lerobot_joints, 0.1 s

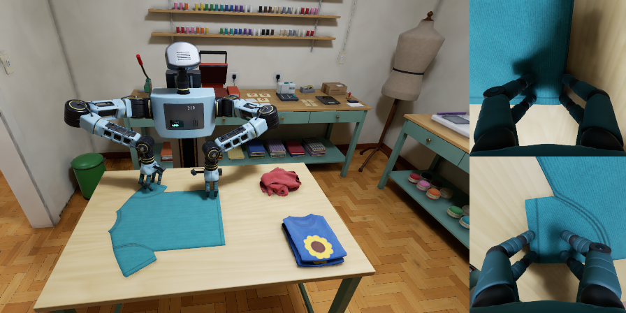R joints 111 52 -127 135 85 -67 112, 326 -167 16, 0 0 -100, 85 -52 0, 37, tips 19 -26 131, 19 27 131, -19 27 131, -19 -26 131. L joints 101 38 -115 115 90 -70 75, 403 115 15, 1 0 -100, -100 1 -1, 38, tips 19 27 131, 19 -27 131, -19 -27 130, -19 27 131. Torso joints 618. Base. Camera 1333 63 788, -84 14 -53, 14 99 4
{"right_j1.pos": 110.9, "right_j2.pos": 51.9, "right_j3.pos": -126.6, "right_j4.pos": 135.4, "right_j5.pos": 84.7, "right_j6.pos": -66.9, "right_j7.pos": 112.0, "right_grip.pos": 33, "right_thumb_x.pos": 18.6, "right_thumb_y.pos": -26.4, "right_thumb_z.pos": 131.0, "right_index_x.pos": 18.6, "right_index_y.pos": 27.0, "right_index_z.pos": 131.2, "right_middle_x.pos": -18.6, "right_middle_y.pos": 27.2, "right_middle_z.pos": 131.2, "right_ring_x.pos": -18.6, "right_ring_y.pos": -26.4, "right_ring_z.pos": 130.7, "left_j1.pos": 101.0, "left_j2.pos": 38.0, "left_j3.pos": -114.9, "left_j4.pos": 115.1, "left_j5.pos": 89.8, "left_j6.pos": -69.7, "left_j7.pos": 74.6, "left_grip.pos": 34, "left_thumb_x.pos": 18.6, "left_thumb_y.pos": 27.1, "left_thumb_z.pos": 131.2, "left_index_x.pos": 18.6, "left_index_y.pos": -26.9, "left_index_z.pos": 130.5, "left_middle_x.pos": -18.6, "left_middle_y.pos": -26.7, "left_middle_z.pos": 130.5, "left_ring_x.pos": -18.6, "left_ring_y.pos": 26.7, "left_ring_z.pos": 131.1, "t1.pos": 618.0, "forward.pos": 0.0, "left.pos": 0.0, "turn_left.pos": 0.0}

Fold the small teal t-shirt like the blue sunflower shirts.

{"right_j1.pos": 110.6, "right_j2.pos": 51.6, "right_j3.pos": -126.7, "right_j4.pos": 135.0, "right_j5.pos": 84.5, "right_j6.pos": -66.8, "right_j7.pos": 112.0, "right_grip.pos": 24, "right_thumb_x.pos": 18.6, "right_thumb_y.pos": -20.4, "right_thumb_z.pos": 130.0, "right_index_x.pos": 18.6, "right_index_y.pos": 16.5, "right_index_z.pos": 128.7, "right_middle_x.pos": -18.6, "right_middle_y.pos": 16.7, "right_middle_z.pos": 128.7, "right_ring_x.pos": -18.6, "right_ring_y.pos": -17.9, "right_ring_z.pos": 129.2, "left_j1.pos": 100.7, "left_j2.pos": 37.9, "left_j3.pos": -114.9, "left_j4.pos": 114.5, "left_j5.pos": 90.3, "left_j6.pos": -69.8, "left_j7.pos": 73.9, "left_grip.pos": 25, "left_thumb_x.pos": 18.6, "left_thumb_y.pos": 19.6, "left_thumb_z.pos": 129.2, "left_index_x.pos": 18.6, "left_index_y.pos": -17.3, "left_index_z.pos": 128.5, "left_middle_x.pos": -18.6, "left_middle_y.pos": -17.2, "left_middle_z.pos": 128.5, "left_ring_x.pos": -18.6, "left_ring_y.pos": 15.7, "left_ring_z.pos": 128.1, "t1.pos": 617.0, "forward.pos": -0.1, "left.pos": 0.1, "turn_left.pos": 0.0}
